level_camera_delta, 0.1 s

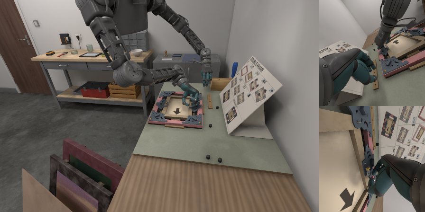R 153 500 804, -16 65 -74, 99 15 -8, 8, tips 18 30 107, 18 62 108, 7 45 63, -10 43 56. L 281 462 1021, -2 95 -32, 7 32 94, 18, tips 15 -31 124, 24 -63 125, 6 -63 125, -10 -40 66. Base. Camera 1392, -2 52 86, 100 5 0

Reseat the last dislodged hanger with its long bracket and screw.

R500501500499500497492t500504498i501495498m500500500r500499500 L500500500500500500499t500501500i500501500m500501500r500500500 B500500500
